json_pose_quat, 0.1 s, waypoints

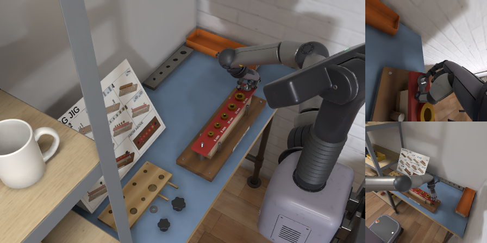R 360 -535 94, 0 0 -100, -70 -71 0, 15, tips 14 19 91, 14 57 92, 5 38 54, -8 35 49. Base. Camera 65 543 1113, 31 -59 -74, -88 -47 0
{"arm": {"position": [0.360, -0.535, 0.094], "rotation": [0.002, 0.925, -0.380, -0.001], "gripper": 0.015, "thumb": [0.014, 0.019, 0.091], "index": [0.014, 0.057, 0.092], "middle": [0.005, 0.038, 0.054], "ring": [-0.008, 0.035, 0.049]}, "base": [0.000, 0.000, 0.000]}

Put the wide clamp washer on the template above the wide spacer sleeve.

{"arm": {"position": [0.360, -0.535, 0.109], "gripper": 0.024, "thumb": [0.013, 0.013, 0.091], "index": [0.013, 0.064, 0.091], "middle": [0.005, 0.037, 0.056], "ring": [-0.008, 0.034, 0.051]}, "base": [0.000, 0.001, 0.000]}
